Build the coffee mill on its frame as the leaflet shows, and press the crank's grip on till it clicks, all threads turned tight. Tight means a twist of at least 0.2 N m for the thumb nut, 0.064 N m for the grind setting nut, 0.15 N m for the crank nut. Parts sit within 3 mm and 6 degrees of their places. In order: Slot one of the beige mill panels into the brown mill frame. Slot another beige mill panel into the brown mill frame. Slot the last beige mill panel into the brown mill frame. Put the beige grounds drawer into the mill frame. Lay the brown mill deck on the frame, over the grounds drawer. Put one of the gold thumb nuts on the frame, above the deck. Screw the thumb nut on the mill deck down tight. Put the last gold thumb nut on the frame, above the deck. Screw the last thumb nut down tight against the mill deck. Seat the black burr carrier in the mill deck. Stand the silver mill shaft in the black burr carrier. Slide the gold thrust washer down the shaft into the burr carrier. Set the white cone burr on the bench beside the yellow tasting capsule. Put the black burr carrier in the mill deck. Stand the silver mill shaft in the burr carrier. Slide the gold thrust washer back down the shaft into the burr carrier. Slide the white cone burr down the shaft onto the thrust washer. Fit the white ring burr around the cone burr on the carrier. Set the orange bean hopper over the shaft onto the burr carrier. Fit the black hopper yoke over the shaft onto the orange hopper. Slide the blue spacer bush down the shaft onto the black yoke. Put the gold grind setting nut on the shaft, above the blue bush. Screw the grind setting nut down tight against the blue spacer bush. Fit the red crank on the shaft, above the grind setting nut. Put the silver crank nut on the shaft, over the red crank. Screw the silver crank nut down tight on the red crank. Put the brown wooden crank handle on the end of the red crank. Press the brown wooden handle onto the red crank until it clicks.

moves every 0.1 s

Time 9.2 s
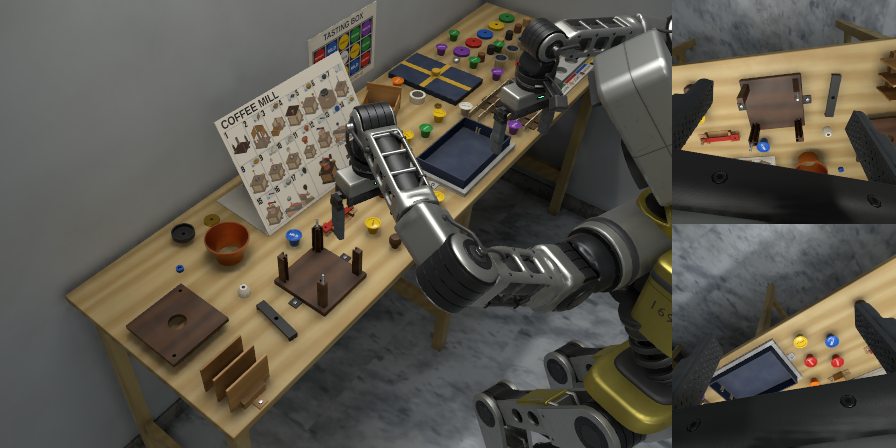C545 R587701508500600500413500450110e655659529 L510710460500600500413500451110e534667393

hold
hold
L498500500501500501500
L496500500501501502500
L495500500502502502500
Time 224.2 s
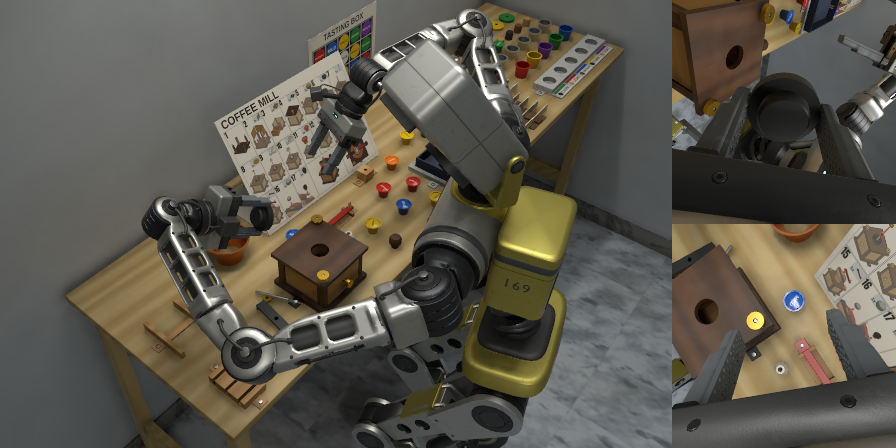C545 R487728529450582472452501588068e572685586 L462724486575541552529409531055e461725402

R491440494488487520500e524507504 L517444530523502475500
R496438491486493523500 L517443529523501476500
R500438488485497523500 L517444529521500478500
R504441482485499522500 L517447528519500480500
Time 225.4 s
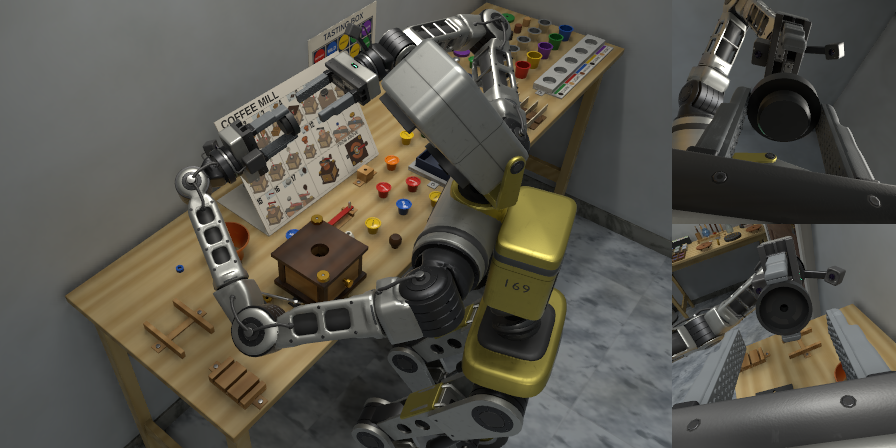C545 R484683512421526445443500582068e582685586 L476686507580474555479403485055e463734421

hold
R499501499
R495502497
R490503494
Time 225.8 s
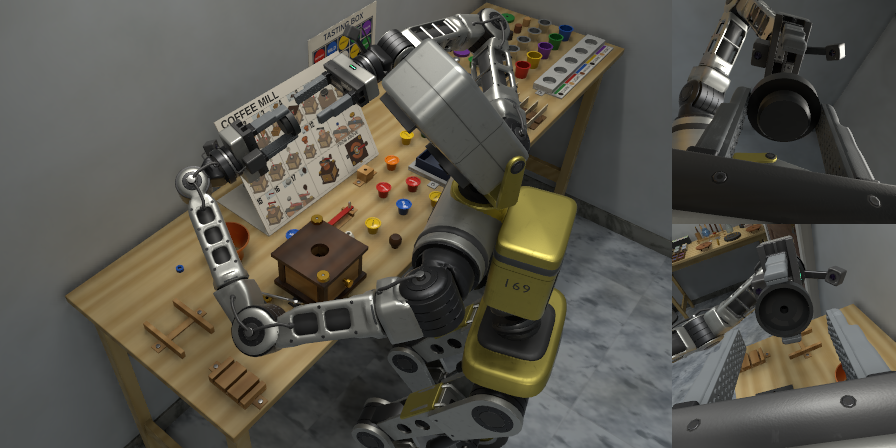C545 R482684511421526445443500582068e581685586 L476686507580474555479403485055e463734421

R486504491
R485505489
R487505490
R489504492
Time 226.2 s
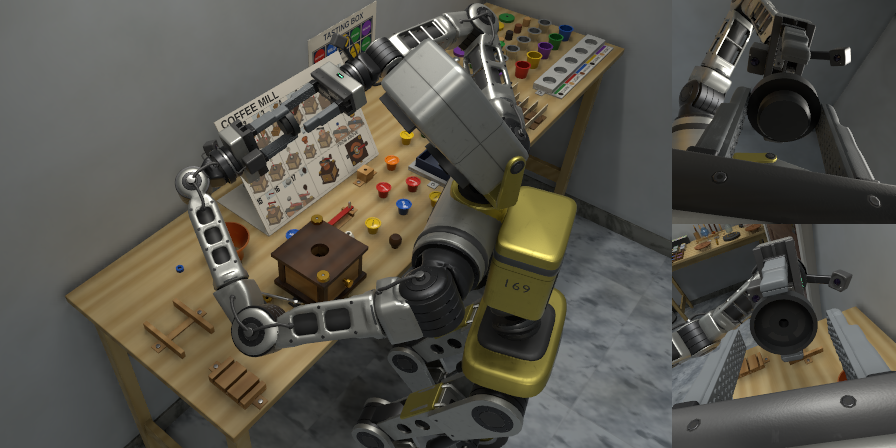C545 R476686507421526445443500582068e575681584 L476686507580474555479403485055e463734421

R492502494
R494502496
R497501498
hold
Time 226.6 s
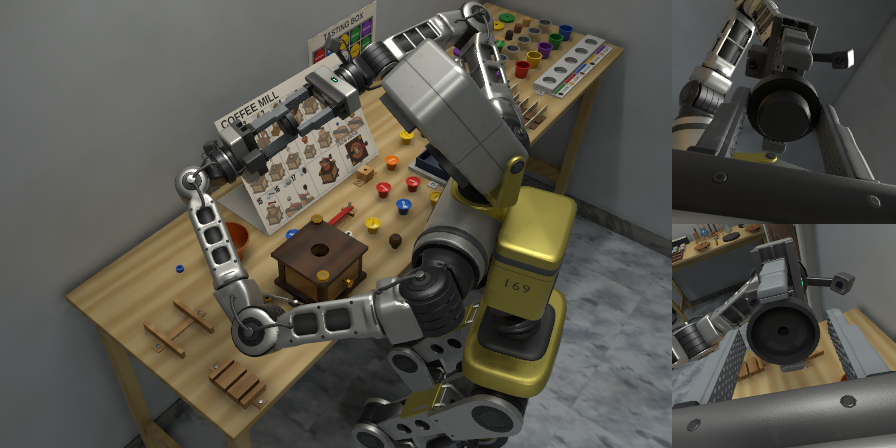C545 R474687506421526445443500582068e571679584 L476686507580474555479403485055e463734421

R500500500
R500500500500501500460
R500500500500501500460
R500500500500500500460
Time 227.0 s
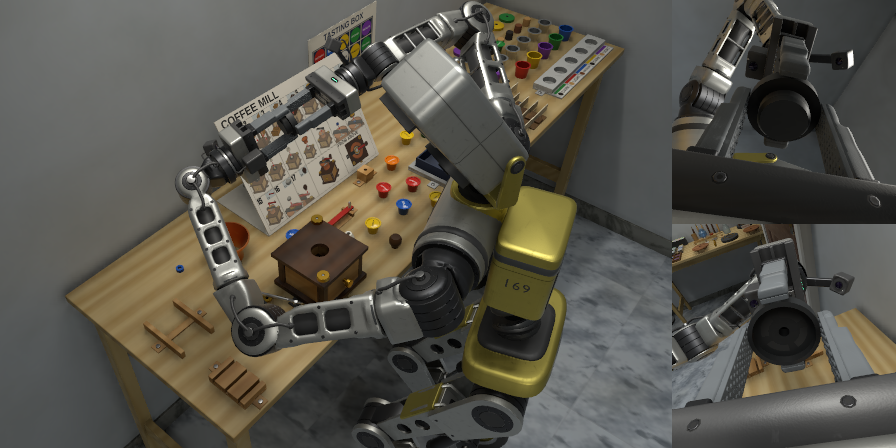C545 R474686506420526446444500583055e571679583 L476686507580474555479403485055e463734421

R500500500500500500490
R500500500500500500490
R500500500501500500490
hold
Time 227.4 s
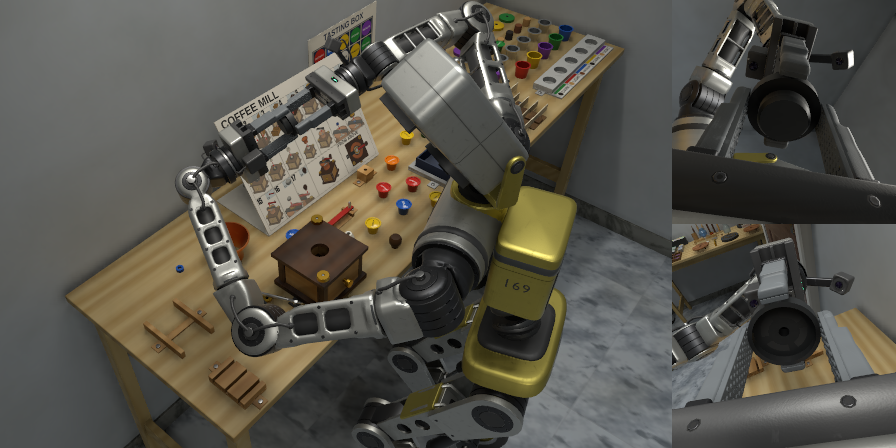C545 R474686506420526446444500583055e571679583 L476686507580474555479403485055e463734421

hold
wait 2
L500500500500500500511
hold
hold
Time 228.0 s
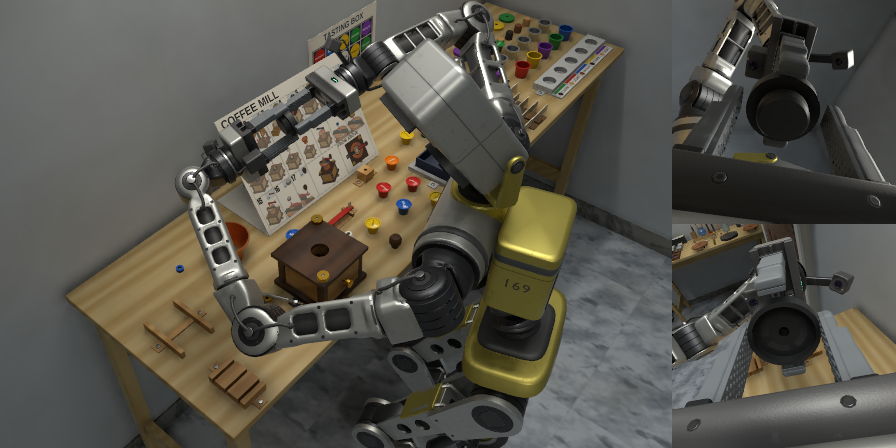C545 R474687506420527446444500583055e571679583 L476686507580474555479403485066e463734421

hold
L497501498
L491503494
L485505489
L481506486
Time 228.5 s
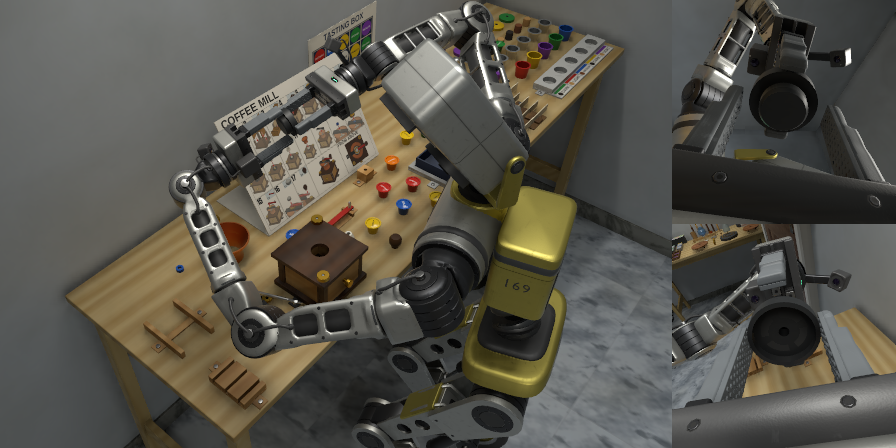C545 R474687506420527446444500583055e571679583 L472687504580474555479403485066e463734420

L481506486
L483506489
L489504493
L495501497
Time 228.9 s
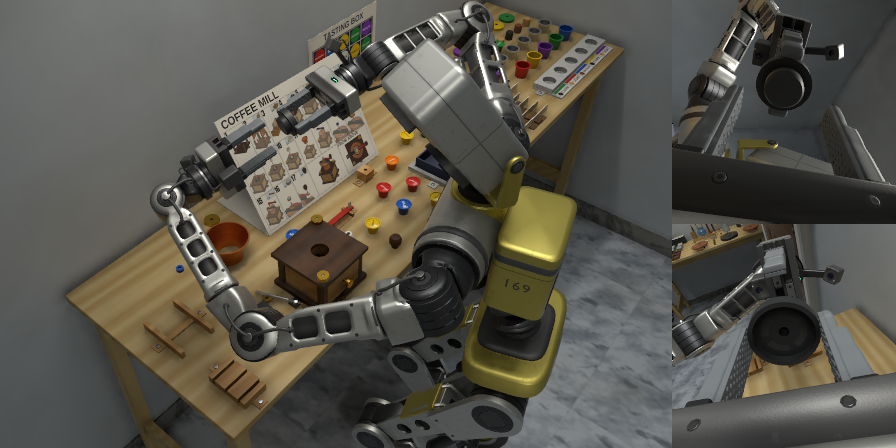C545 R474687506420527446444500583055e571679583 L465690499580474555479403485066e463734418

L499500499
hold
hold
R502509498501500498500e501497499 L494503496499500500500
R505521496504500494500e500495498 L488508491497501501500
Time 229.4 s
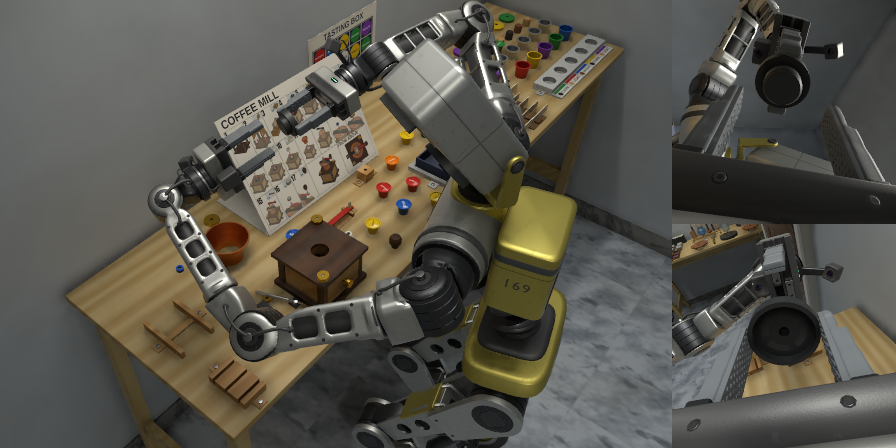C545 R474688505421528446444500583055e571678583 L464690498580474555479403486066e463733418

R509537494509501487500e494492495 L484520489492504503500
R513549492514502480500e487487491 L483533489485506506500
R515554492517502475500e479481485 L485546491478509510500
R515552493518502473500e473479481 L487553492473510512460
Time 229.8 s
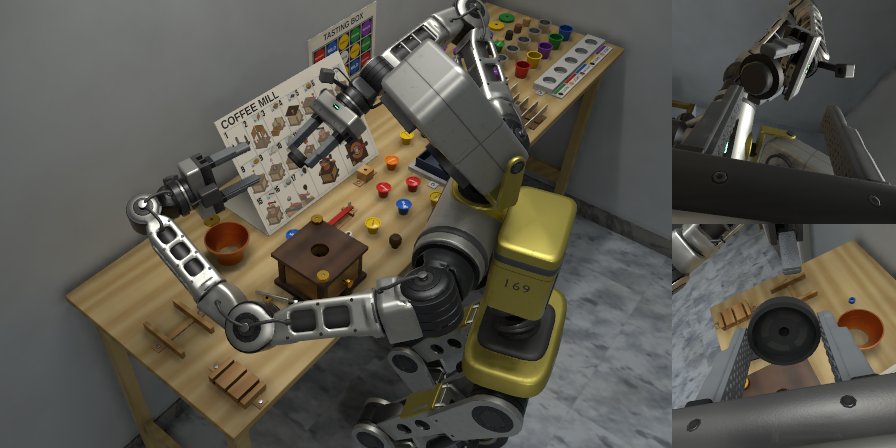C545 R479708502432558455445500584055e566673579 L456704494586493551488401508066e461727420

R512541496515502478500e474483481 L491545494475508511460
R510531497511501483500e479488484 L495533496480505510473
R509525497509501485500 L497527498483504509500e499483507
R509527497510501484500 L496529498482504509500e498475507
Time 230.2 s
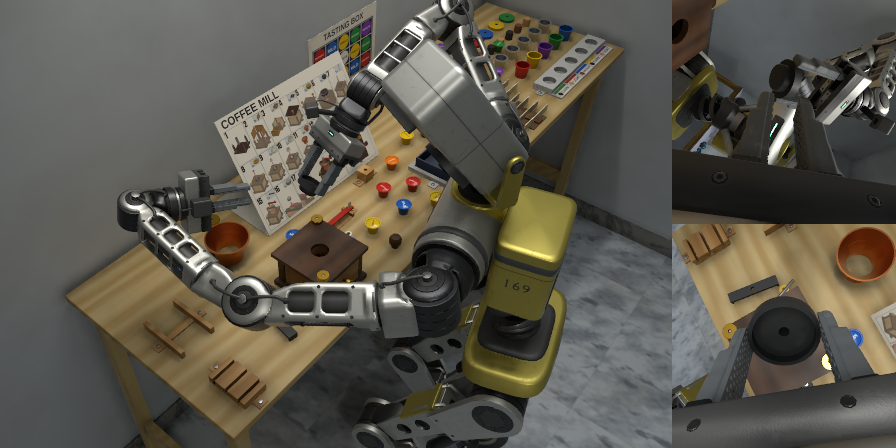C545 R484723500452582470447500585055e556667572 L454720492589522540505408540018e460720425

R511535496513502480500 L494536497478503512500e499471508
R514542495515502477500 L493542495473502515500e500474512
R516546495515502476500 L492546494471501518500e502482513
R516548496514502477500 L492549494470499520500e502490511
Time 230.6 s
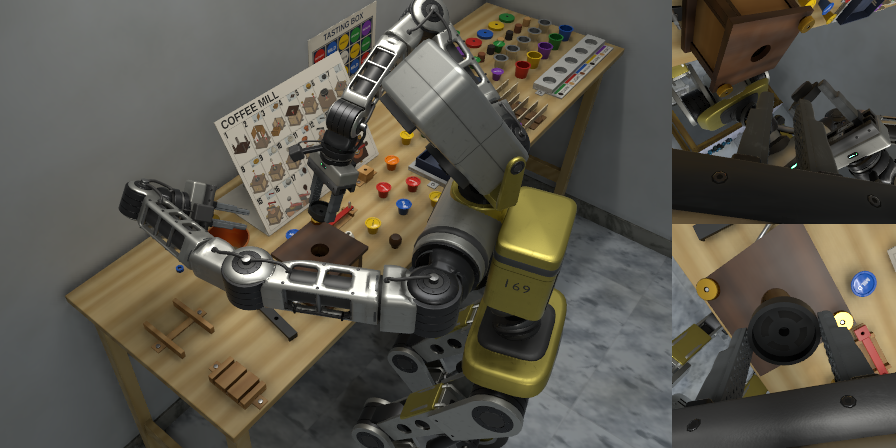C545 R490741498482598490450500586055e540665560 L451738490582553523524433570018e460709430

R512539496510501483500 L493552494470497521500
R507526497506501490500 L494553493471496522500
R503513499 L497554493474495522500
R500504500501500499500 L500554493477495522500
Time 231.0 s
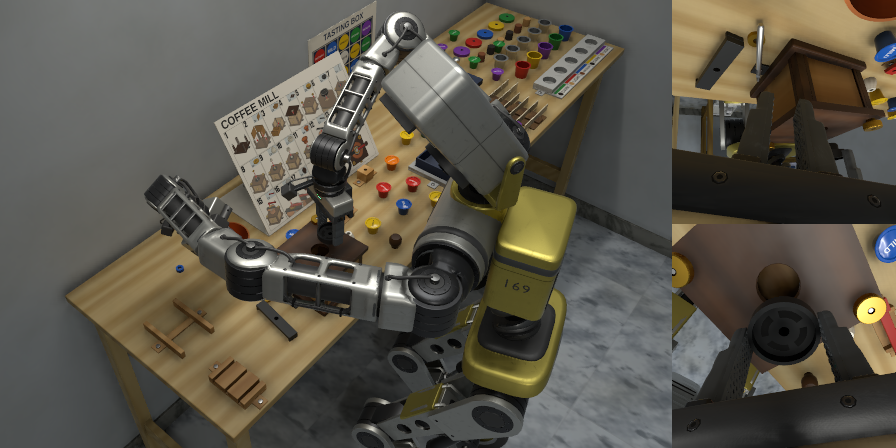C545 R493753497500600500451500587055e529669552 L448761487559581498534478591018e460708432

R500500500 L503544493484496517500
L506530495491497511500
L504515497496498505500
L502505499499500502500
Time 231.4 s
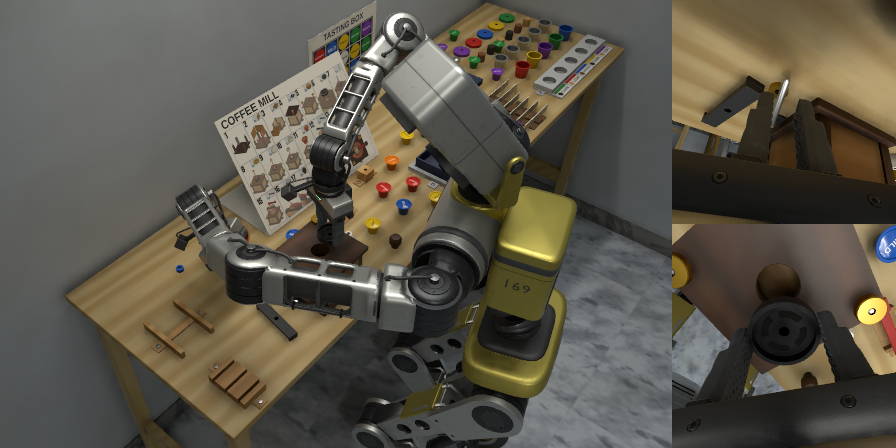C545 R493753497500600501451500587055e529669552 L450775485543589486532500595018e460710431

hold
L500499500
hold
hold
R494500497
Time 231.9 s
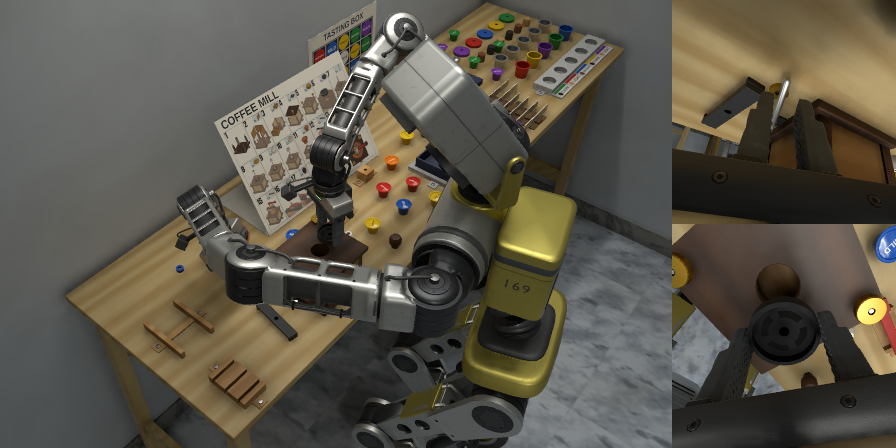C545 R493753497500600501451500587055e529669552 L450775485543589485532500595018e460709431

R489501494499500500500
R488503493
R490503494
R493503496
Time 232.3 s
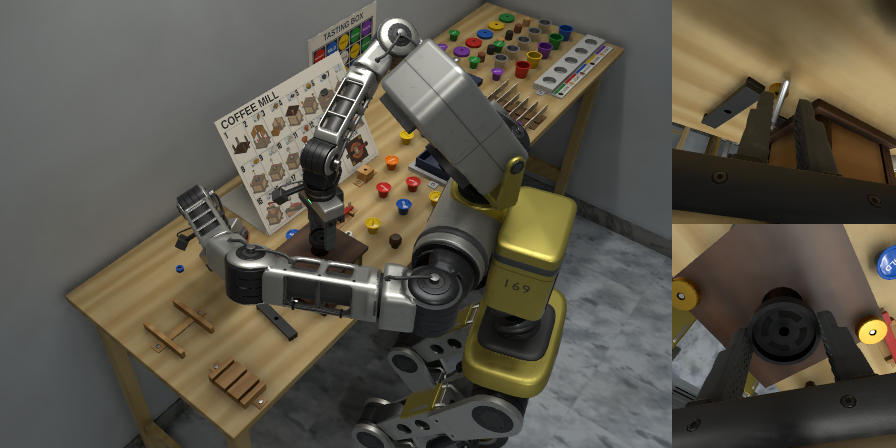C545 R489754495501600500451500587055e526671549 L450775485543589485532500595018e460709431

R496504498
R499507500
R500509500
R501510500
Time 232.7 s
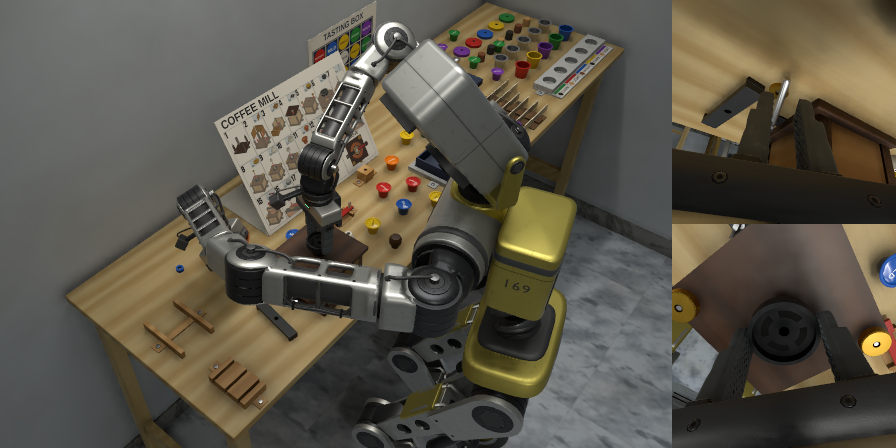C545 R488757494500600500451500587055e525672549 L450775485543589485532500595018e460709431

R500510500
R500509500
R500507500
R501504500
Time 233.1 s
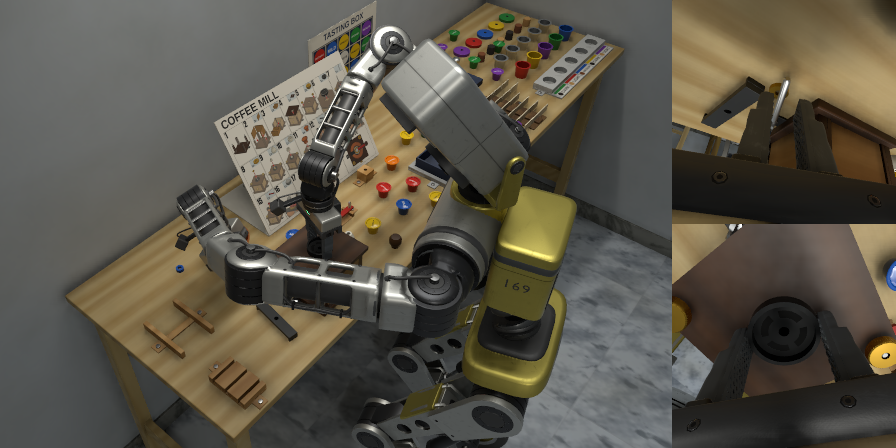C545 R488761494500600500451500587055e523674548 L450775485543589485532500595018e460709431

hold
hold
R500500500500500500510
R500500500500500500509
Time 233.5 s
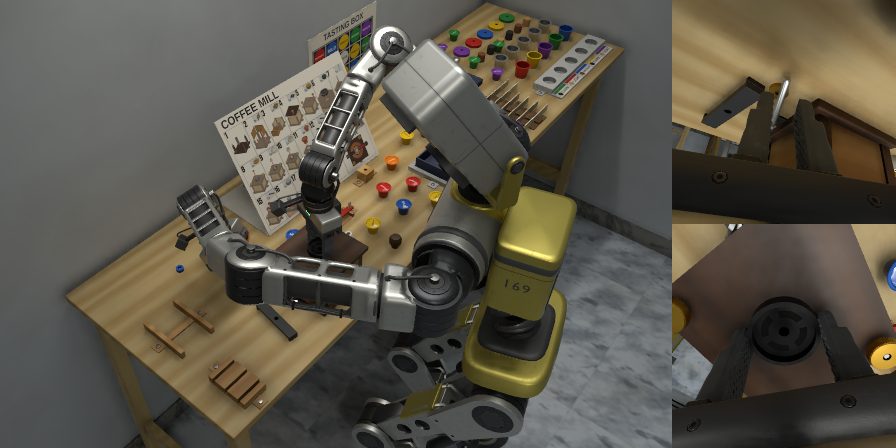C545 R488761494500600500451500587059e523674548 L450775485543589485532500595018e460709431

hold
hold
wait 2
L502507500
L505515500
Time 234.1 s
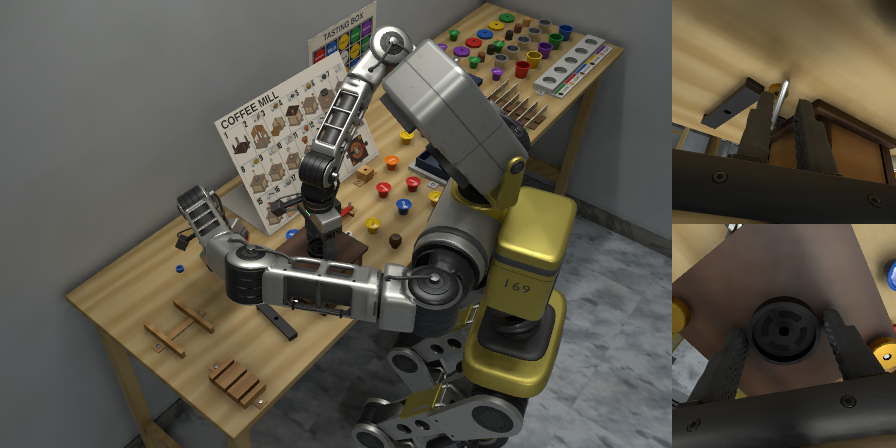C545 R488761494500600500451500587064e523674548 L450776485543589486532500595018e460710431

L507519499
L508518497
L507515497
L505510498
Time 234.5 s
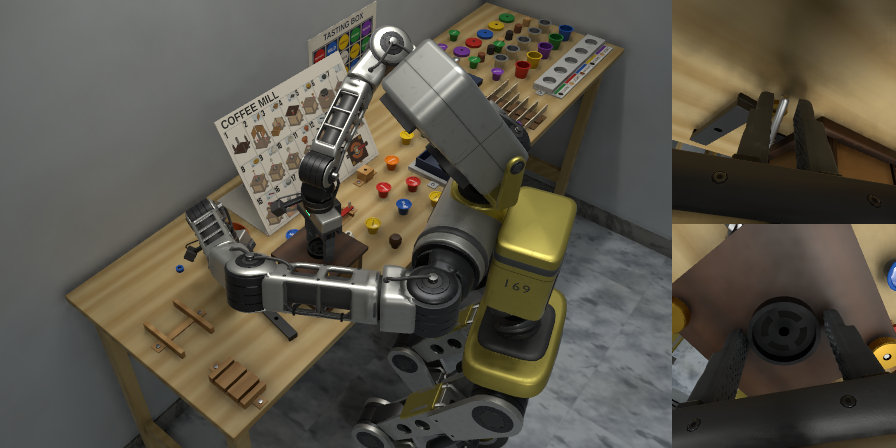C545 R488761494500600500451500587064e523674548 L453784484543589485533500595018e460714430

L502505499
hold
hold
L500500500499500499482
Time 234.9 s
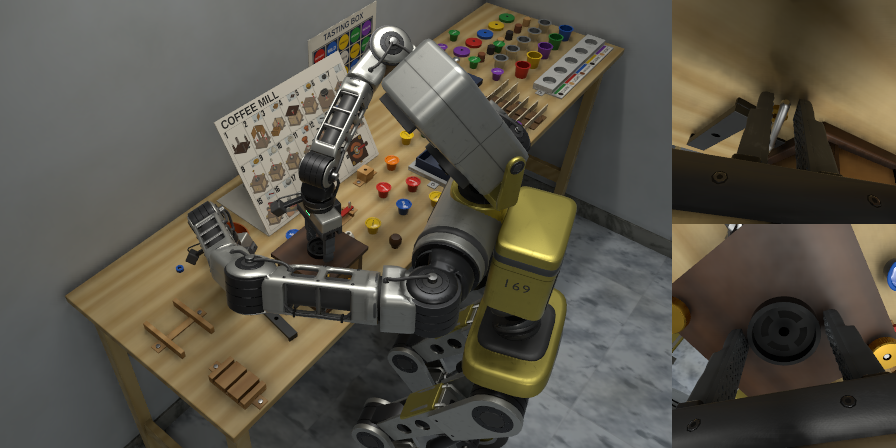C545 R488761494500600500451500587064e523674548 L454785484543589486532500595018e460714430

hold
L500500500500500500500
L500500500
hold
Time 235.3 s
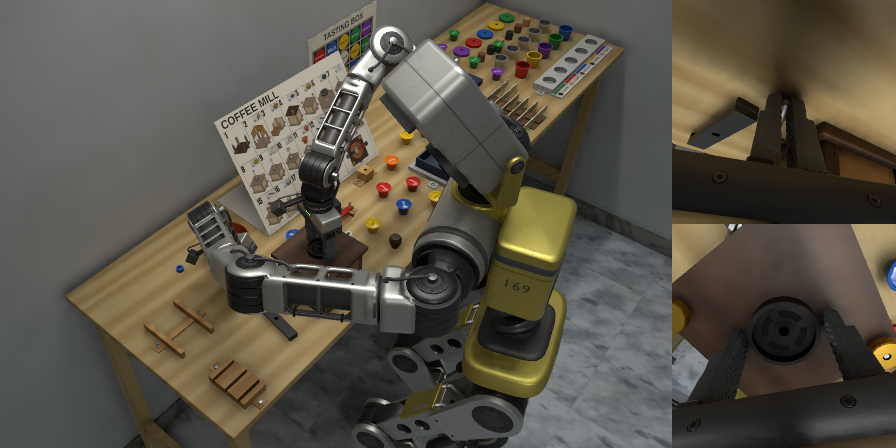C545 R488761494500600500451500587064e523674548 L454785484543589485532500595006e460714430

hold
R500493500 L500493500
R502483499499500501500 L499486499
R508473498496499506500 L496481496
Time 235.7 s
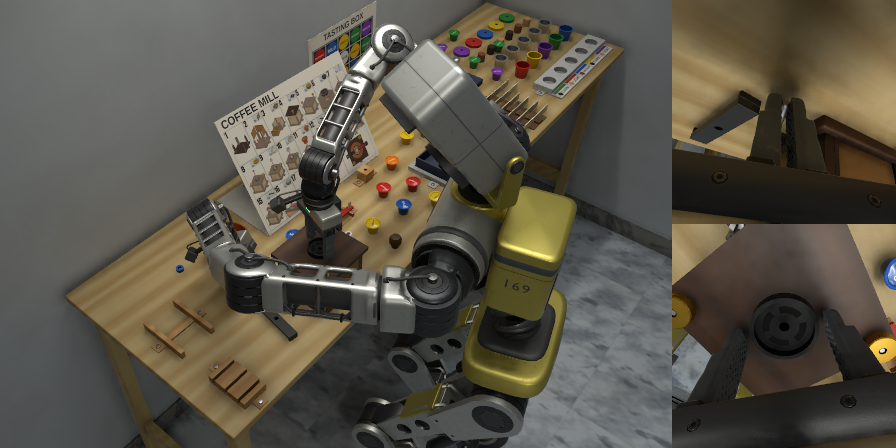C545 R488758494500600499451500587064e525673549 L454782484543589485532500595006e460713429

R515466498493499512500 L493480492
R521458501488498520500e549473533 L493479491
R525452503484497525464 L494478493
R521447508482496528500 L497473496
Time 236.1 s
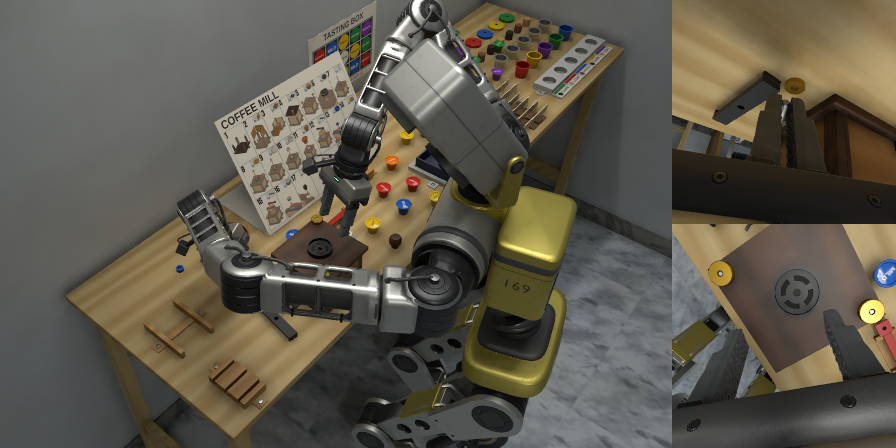C545 R497740494472594483448500585062e545663562 L451773480543589485532500595006e459708426

R512445515482496527500 L499468498500499499500
R499446523485497522500 L502464501499494495500
R486450529489498516500 L506461505497488489500
R475458531493498509500e525521515 L509463510497481484500
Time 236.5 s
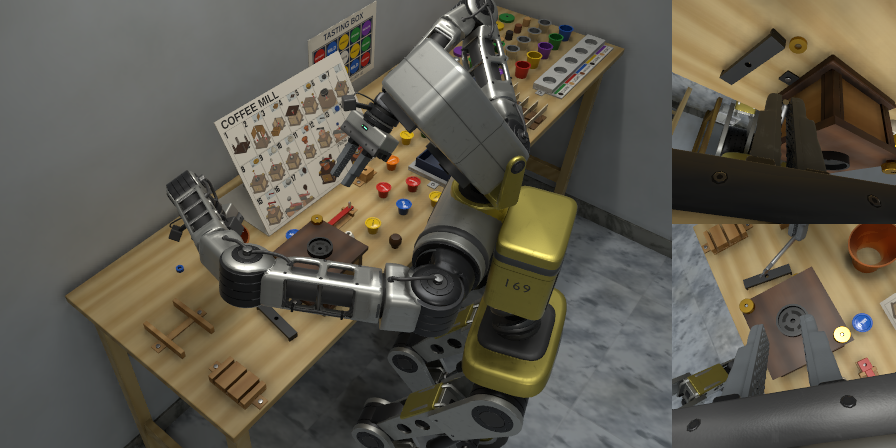C545 R497716503444573462444500583028e573673581 L452758481551585488523500597006e459702425

R471469529 L513466514498477480500
R472482520 L514469516500475478500e499502498
R477493511 L514471518502475478500
R488499505 L513472520504475479500
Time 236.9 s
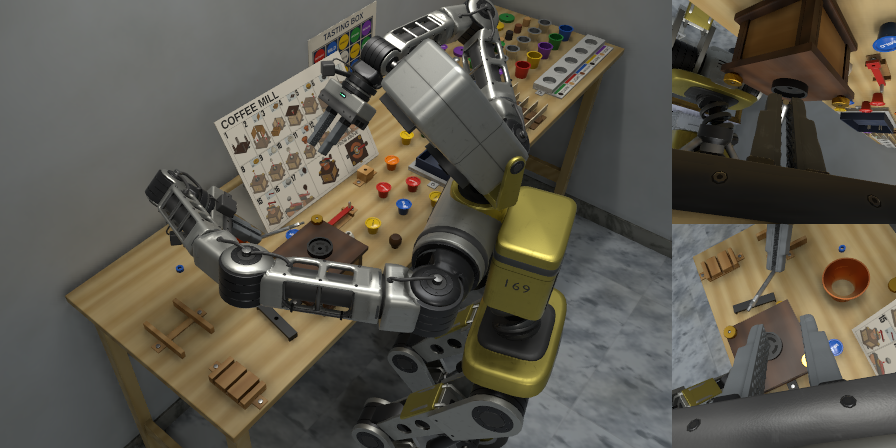C545 R486707513442571459443501582028e572675582 L458744488575565511487499599006e459703424

R496500502 L514472521505475479500
L515472523507476480500
L515475523508478483500
L514482519507483487500
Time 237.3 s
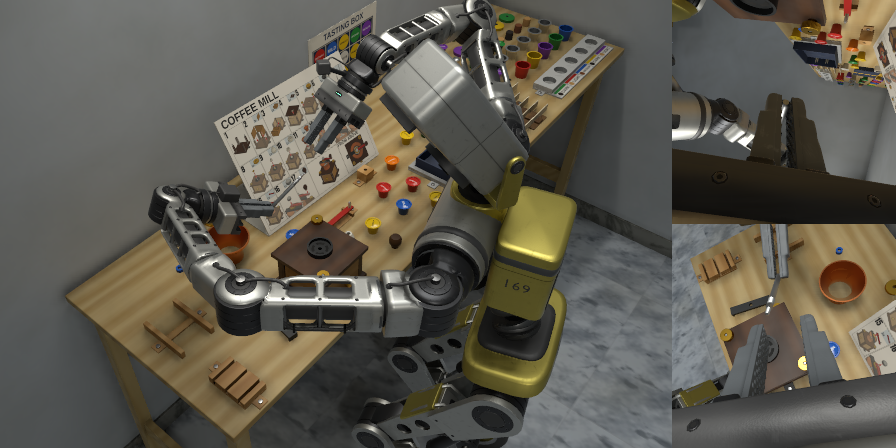C545 R485707513442571460443500582028e572675582 L464732497581539544452500588006e458707412

L513490515505488492500
L508496509503494496500
hold
L500501500500500500500
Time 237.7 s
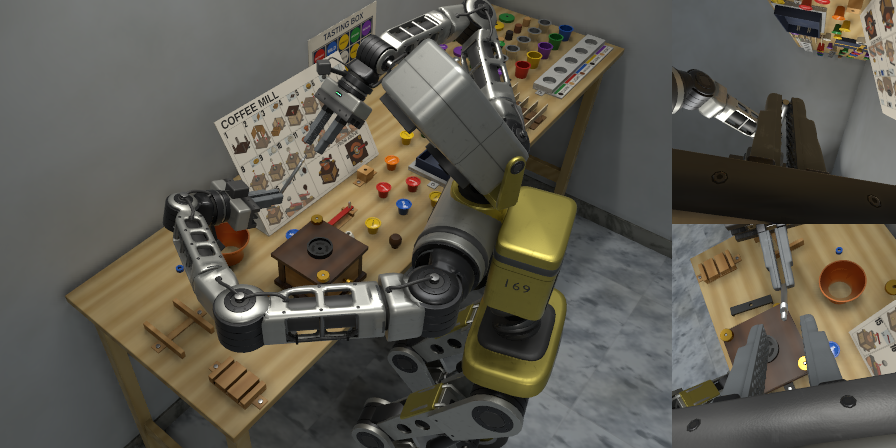C545 R485707513442571460443500582028e572675582 L468729501578530554443500582006e459709408

hold
R500501499
R495506496
R490511493
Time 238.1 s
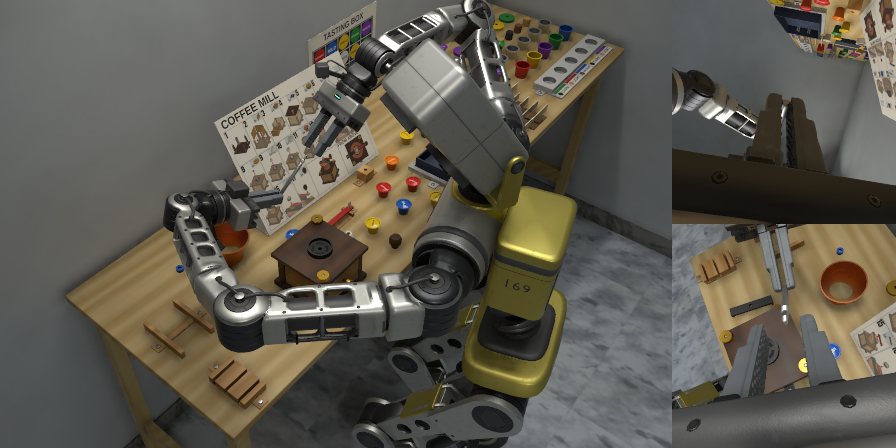C545 R483709512442571460443500582028e571675581 L468729501578531554443500582006e459709408

R487515491
R486517490
R486517491
R488515492
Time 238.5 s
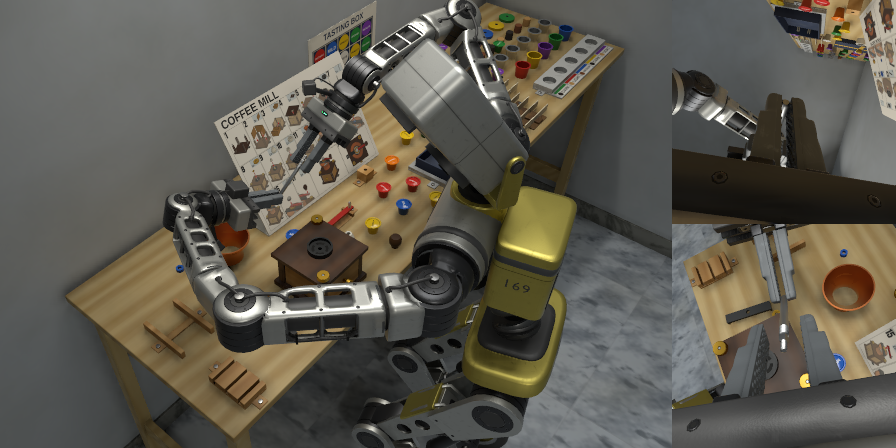C545 R477716508442571460443500582028e563674579 L468729501578531554443500582006e459709408

R491511493501500501500
R494508495
R497504498
hold
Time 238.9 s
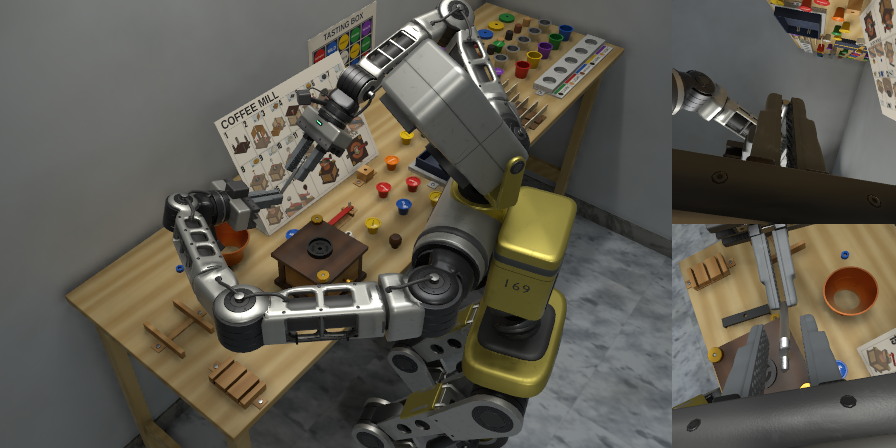C545 R475719506442571460443499582028e559674578 L468729501578531554443500582006e459709408

hold
R500499500500500500472
hold
R500500500
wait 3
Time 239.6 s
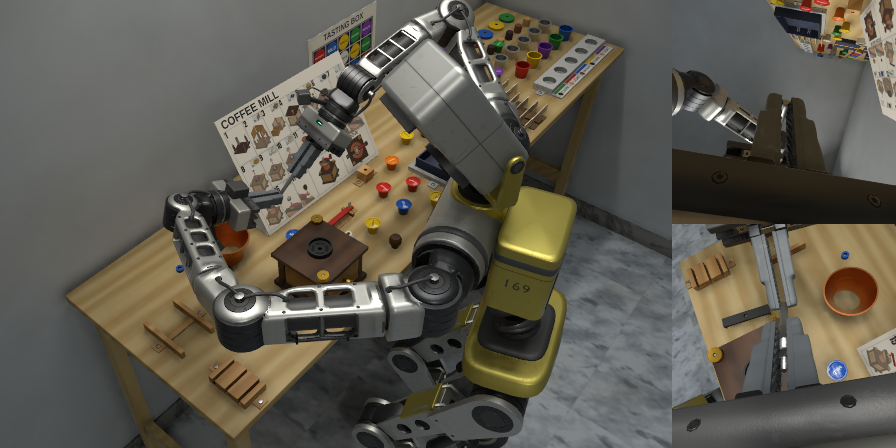C545 R475719506442571460443499582007e559674578 L468729501578531554443500582006e459709408

L500500500500500500511
hold
hold
hold
L497498498
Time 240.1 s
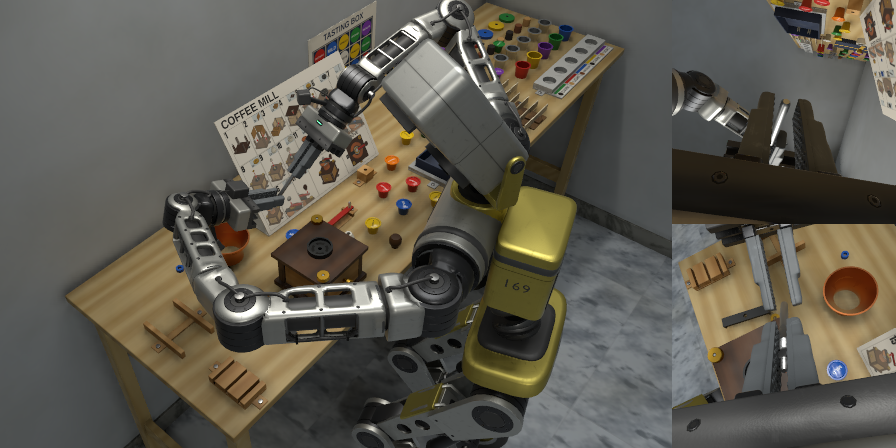C545 R475719506442571460443499582007e559674578 L468729501578531554443500582017e459709408

L492496494
L486494490
L481493486
L481493486
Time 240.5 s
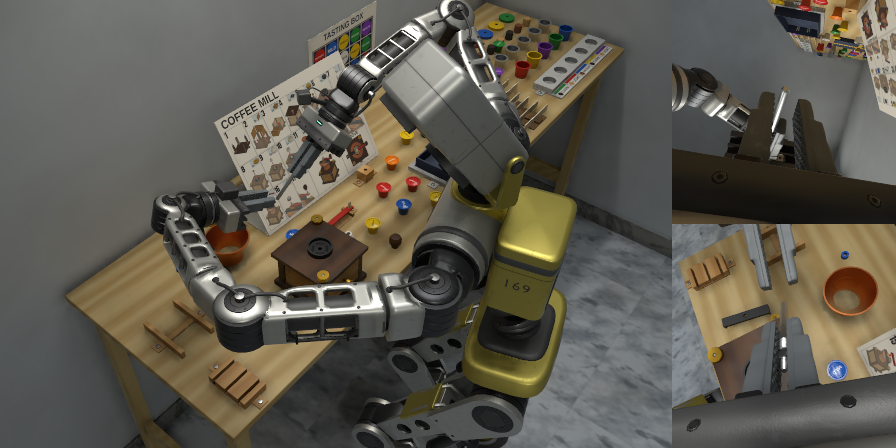C545 R475719506442571460443499582007e559674578 L462727497578531554443500582017e459708407

L484494488
L489495492
hold
hold
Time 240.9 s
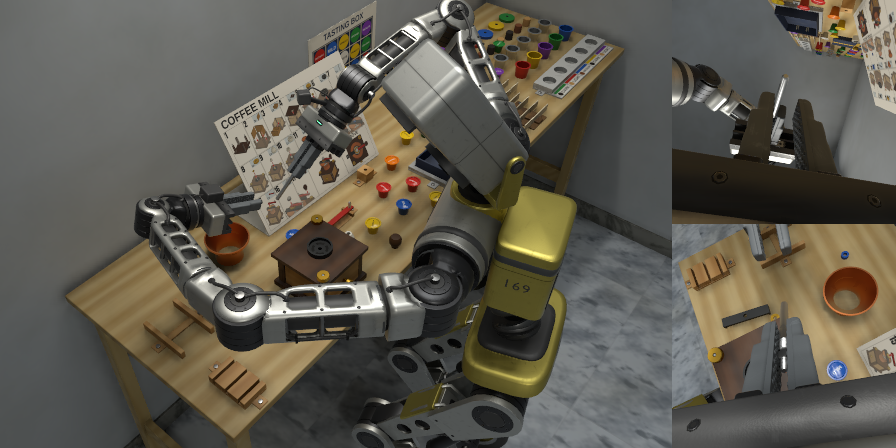C545 R475719506442571460443499582007e559674578 L457725494578531554443500582017e459707407

hold
hold
R504505497502500496500 L494498496
R509511493505499492500 L488496490498500502500
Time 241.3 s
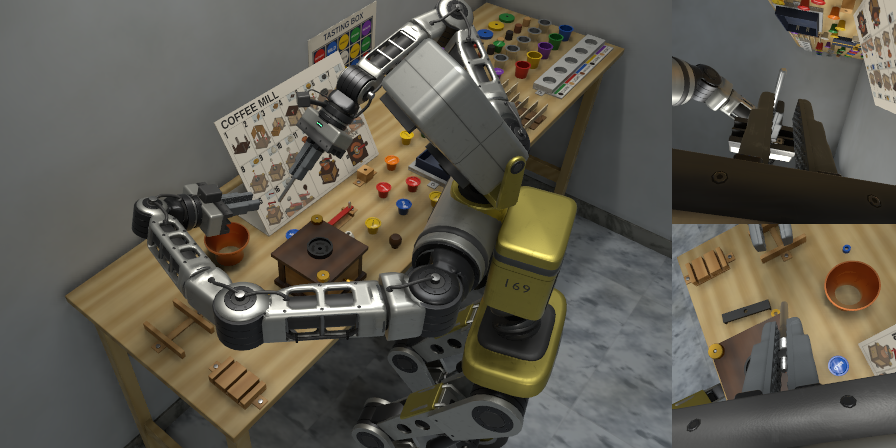C545 R476721506445574462443500582007e558673577 L455724493578531554443500582017e459707408

R514517489510498487500e484485483 L483493481493500509500
R518521487514498482500e476481476 L481491473488500517500
R520524486516497479500e469483470 L482490467484500523500
R519524487517497478500 L484491466481500526500
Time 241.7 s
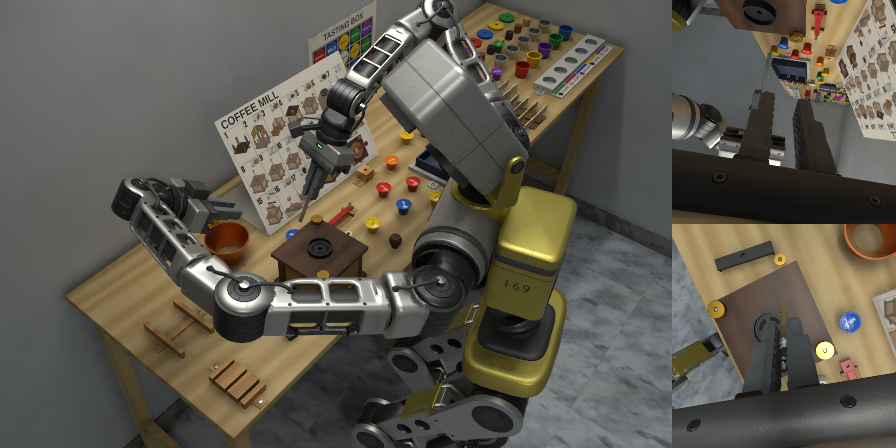C545 R484730500470593477440500580007e548667568 L447721481565561545443500582017e460697404

R518525490517497478500 L486491466480500527500
R517524491516497480500 L488490466480500527500
R512521494512498486500 L488489466481500527500e514468486
R507516497508499491500 L488489465481501527500
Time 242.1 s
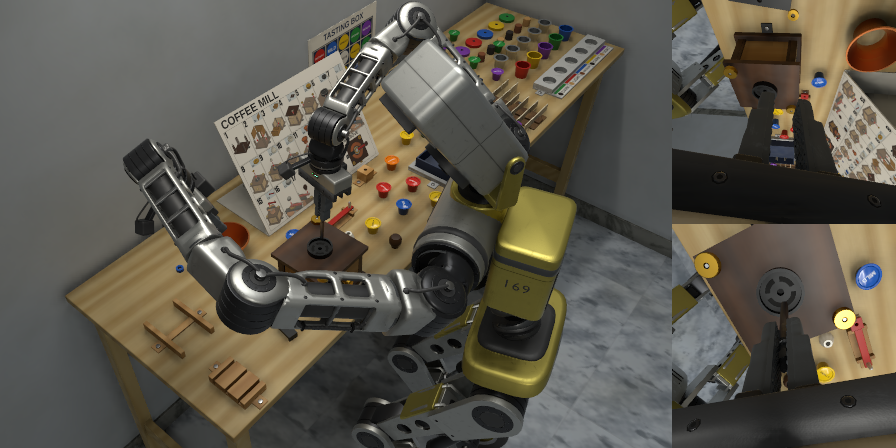C545 R490740496496600497437499577007e535665554 L441716466532592523443500582017e465683398

R504509499 L488489465482501525500
L488491466484500522500
L491497472488500517500
L494503480492500511500
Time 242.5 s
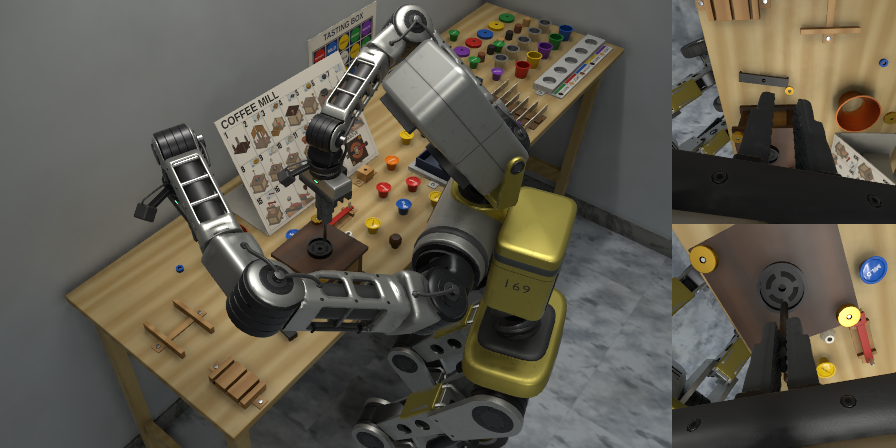C545 R491741496498600499437500577007e533665552 L437714452503600503443499582017e470676391

L497503489495500505500
L499501497
L500500501500500500500
hold
R499500500
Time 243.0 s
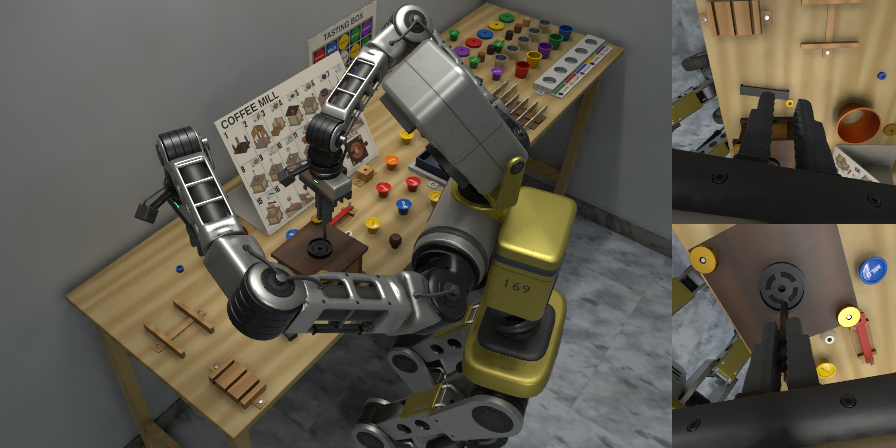C545 R490741496498600499437500577007e533665552 L436714451500600500443500582017e471676390

R497500498
R495501496
R495501495500500499500
R495500496
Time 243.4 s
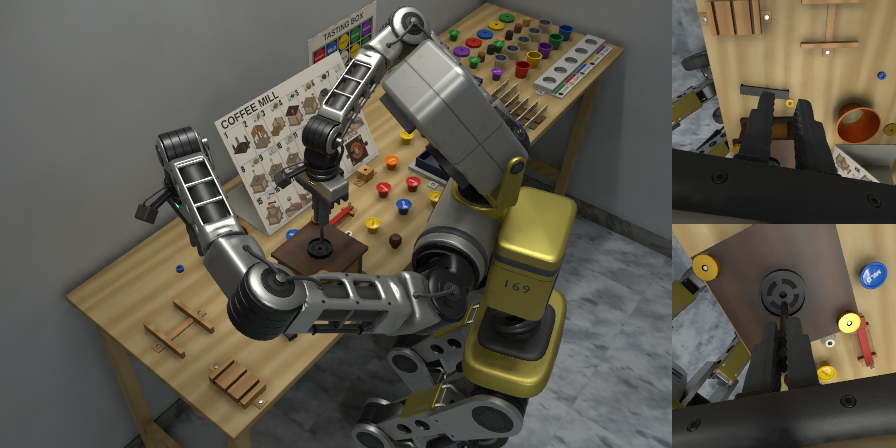C545 R489742495498600499437500577007e531666551 L436714451500600500443500582017e471676390

R497500498
R498502499
R499506499
R500510500
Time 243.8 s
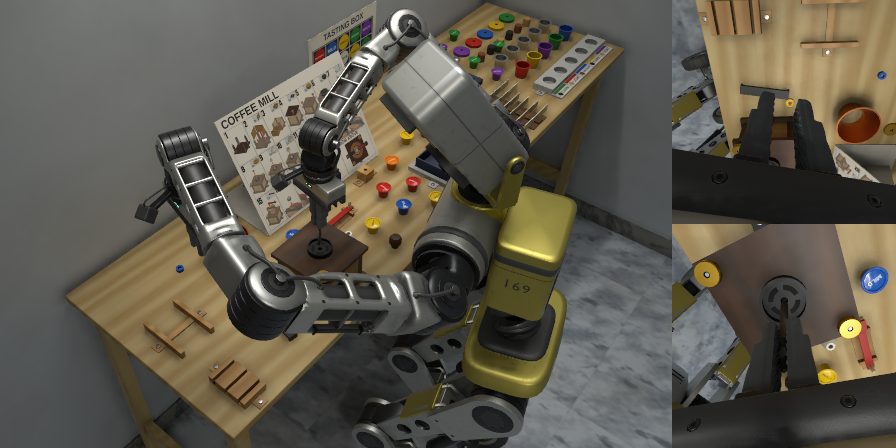C545 R488743494498600499437500577007e530666550 L436714451500600500443500582017e471676390

R501511500
R500510500
R500509500
R500508500
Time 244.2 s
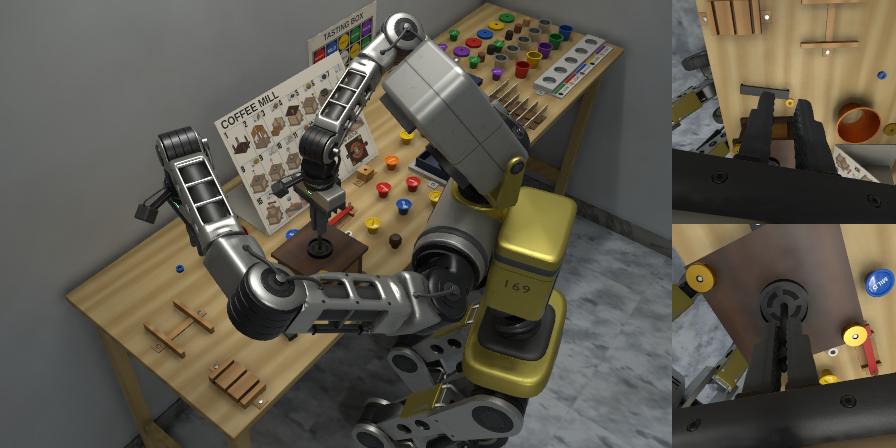C545 R488747494499600499437500577007e528668550 L436714451500600500443500582017e471676390

hold
R500501499
hold
hold
